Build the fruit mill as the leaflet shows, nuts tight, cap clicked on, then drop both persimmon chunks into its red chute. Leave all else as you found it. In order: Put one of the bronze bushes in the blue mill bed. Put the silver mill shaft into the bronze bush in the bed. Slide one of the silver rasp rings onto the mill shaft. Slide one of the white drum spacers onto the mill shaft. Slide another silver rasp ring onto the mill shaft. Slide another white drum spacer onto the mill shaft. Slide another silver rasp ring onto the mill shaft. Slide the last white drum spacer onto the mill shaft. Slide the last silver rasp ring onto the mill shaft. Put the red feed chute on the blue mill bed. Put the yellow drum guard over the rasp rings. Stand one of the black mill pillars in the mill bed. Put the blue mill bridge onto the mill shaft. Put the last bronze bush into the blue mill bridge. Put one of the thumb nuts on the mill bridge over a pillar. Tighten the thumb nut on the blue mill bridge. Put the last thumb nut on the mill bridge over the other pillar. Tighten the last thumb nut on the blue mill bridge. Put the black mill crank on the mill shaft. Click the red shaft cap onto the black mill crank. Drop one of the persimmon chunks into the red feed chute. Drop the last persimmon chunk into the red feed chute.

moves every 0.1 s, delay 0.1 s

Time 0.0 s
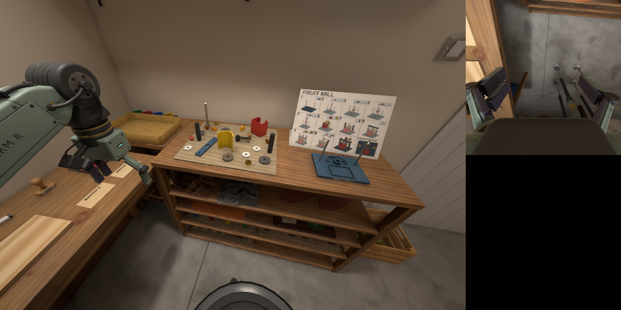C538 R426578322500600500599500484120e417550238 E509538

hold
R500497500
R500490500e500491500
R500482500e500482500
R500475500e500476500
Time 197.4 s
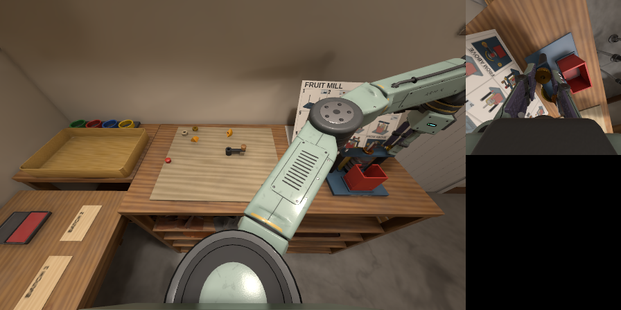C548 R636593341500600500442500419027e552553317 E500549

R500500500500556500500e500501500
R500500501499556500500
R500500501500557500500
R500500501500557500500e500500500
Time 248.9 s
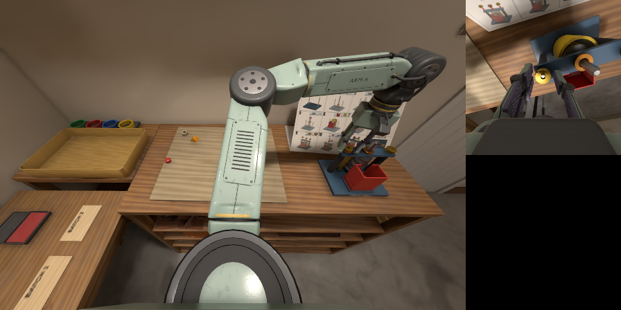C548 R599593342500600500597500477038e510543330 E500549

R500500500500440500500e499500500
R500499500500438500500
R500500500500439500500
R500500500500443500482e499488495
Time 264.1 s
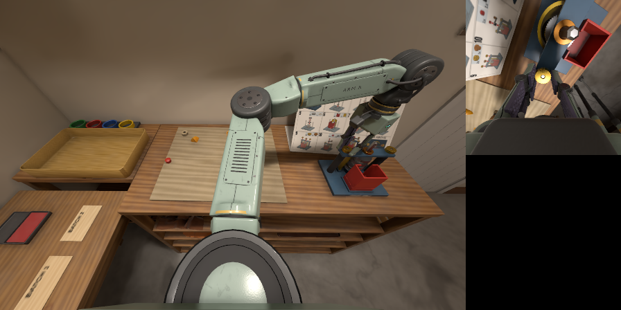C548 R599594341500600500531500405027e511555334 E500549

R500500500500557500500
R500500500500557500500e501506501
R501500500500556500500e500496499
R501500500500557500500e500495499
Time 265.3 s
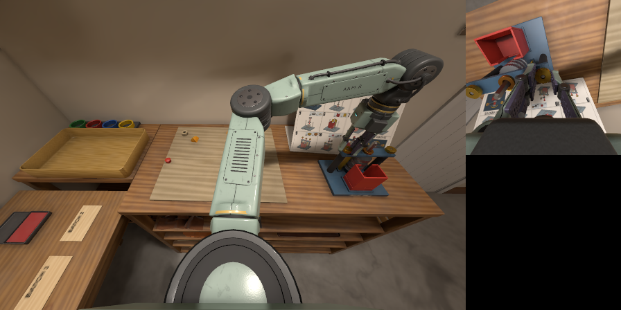C548 R599594342500600500405500533027e511554334 E500549

R500500500500526500500
R500500499500524500500
R500500499500520500500e499500500
R499500499500513500500
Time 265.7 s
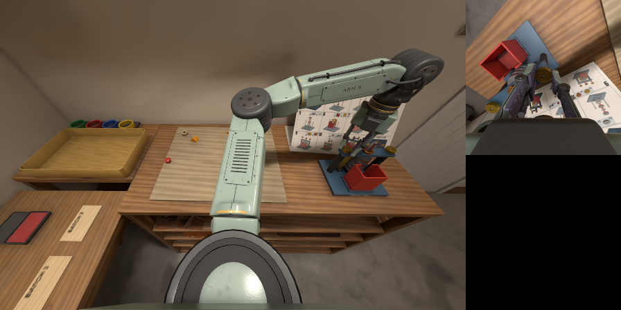C548 R599594342500600500423500563027e512555334 E500549

hold
hold
R499500499499504500500
R499500499499508500500
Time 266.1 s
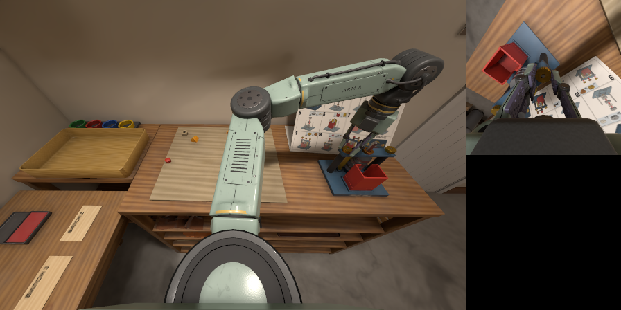C548 R599594342500600501428500569027e511555334 E500549

R499500499499510500500
R499500499500509500500
R499500499500508500500
R499500499500507501500
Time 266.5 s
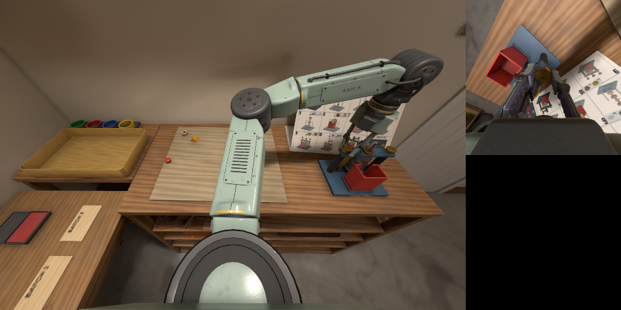C548 R599594342501600501436500577027e511556334 E500549

R499500500499505501500
hold
R498500499500502500500
hold
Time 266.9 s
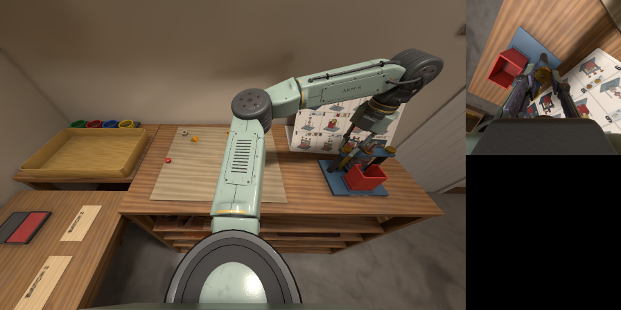C548 R599594342500600500439500579027e512556334 E500549

hold
R500500500500500500500
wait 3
R499500500500500500513
hold
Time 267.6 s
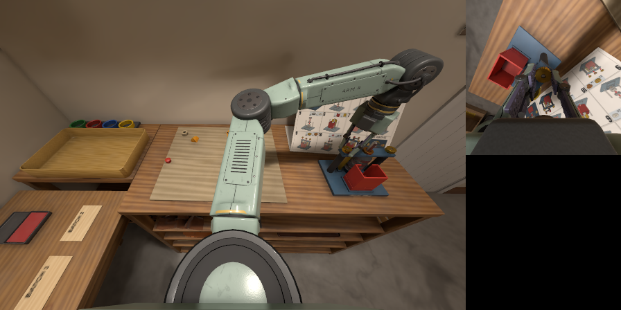C548 R599594342501600500439500580027e512556334 E500549

hold
hold
hold
hold
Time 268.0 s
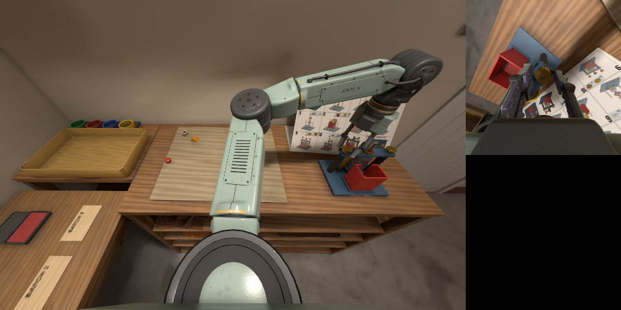C548 R599594342501600500439500580040e511556334 E500549

R499490500500501501500e501488497
R496481501500500501500e497477494
R484477503500492500500e486476495
R471482507499483500500e473485498
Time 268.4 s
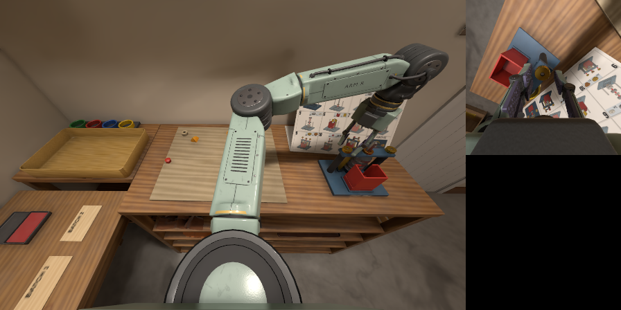C548 R598590342500600500440500580040e511552333 E500549

R461494510499475500500e462494500
R455505511500469500500e455499500
R453512511500467500500e451501498
R452513512499466500500e453501496
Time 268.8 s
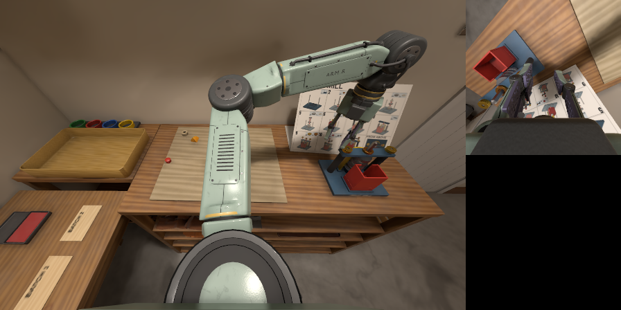C548 R584587346500600500417500556040e497548333 E500549

R452513512499466501500e455501493
R453512511499467501500e457502491
R453512512500467501500e459501489
R453512512500467500503e460501487
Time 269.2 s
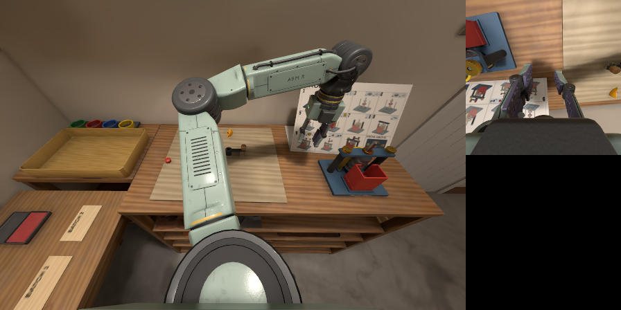C548 R564592351500600500401500511040e477548330 E500549

R453513512500467500500e460501484
R453513511499467500500e462501483
R453512511499467501500e465500482
R453512512500467501500e466500480
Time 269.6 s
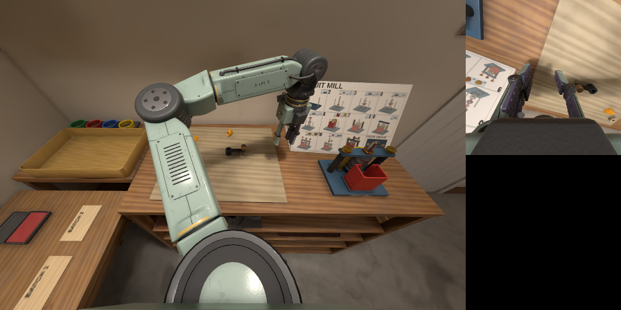C548 R544598356501600500407501463043e460549324 E500549

R452513512500466501500e468501479
R452512512500466500500e470502479
R454512511500467500500e473501479
R454512511500468501500e475500479
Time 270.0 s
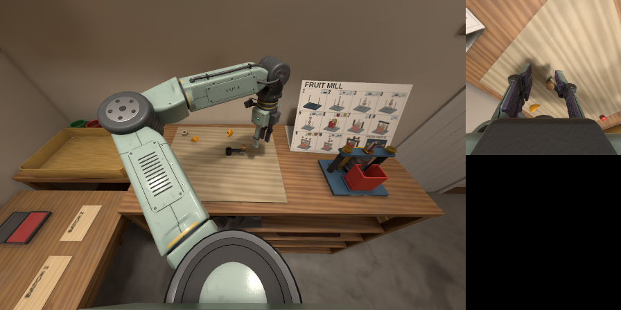C548 R524603361500600500436500423043e446549315 E500549

R453513512500467501500e477500479
R453512512500468500500e479500479
R457514510500472500500
R464516509500478500500
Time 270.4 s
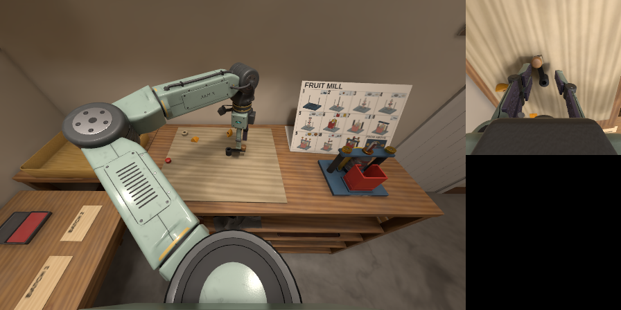C548 R505608365500600500477500403043e436550306 E500549

R479518506500488501500
R492516502
R500510500
hold
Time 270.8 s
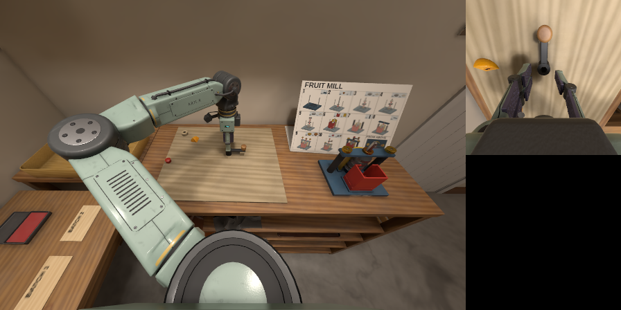C548 R495615368500600500498500400043e432553303 E500549

hold
hold
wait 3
R500505500
R500511500500500499500
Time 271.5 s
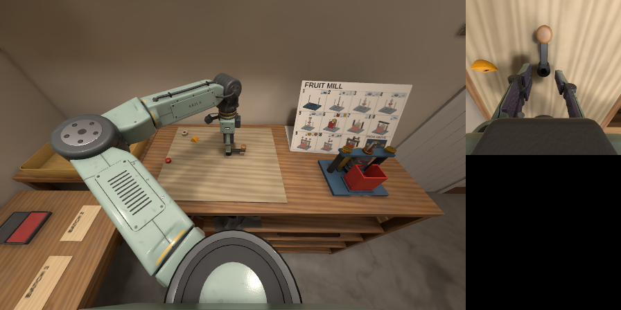C548 R495616368500600500498500400043e432554303 E500549

R500515500e499504500
R500516499
R501513499
R501510499500500500475
